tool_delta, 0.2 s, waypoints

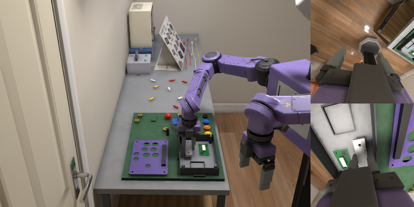R 125 932 1266, 0 100 0, -100 0 4, 29. L 266 675 780, 0 100 0, -32 0 95, 94. Base. Camera 982, -1 49 87, 100 2 0

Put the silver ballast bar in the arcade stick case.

R499499502500500500471 L500500500 B500500500
